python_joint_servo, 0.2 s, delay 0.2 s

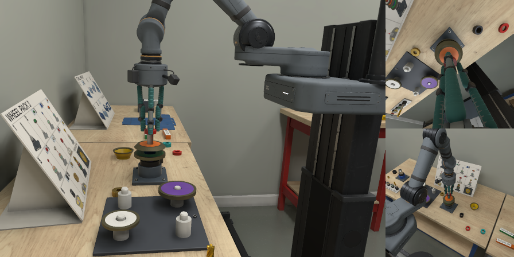R joints 18 -14 35 125 -6 24 -10, 514 -70 167, 0 0 -100, 0 -100 0, 35. Torso joints 935. Base. Camera 535 909 403, -15 -96 -23, -99 15 4
arm.servo_j([0.307, -0.237, 0.606, 2.182, -0.111, 0.412, -0.166])
arm.gripper.move(0.035)
torso.move(0.935)
base.move(0.000, 0.000, 0.000)

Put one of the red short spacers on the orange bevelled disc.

arm.servo_j([0.305, -0.233, 0.716, 2.186, -0.078, 0.274, -0.130])
arm.gripper.move(0.024)
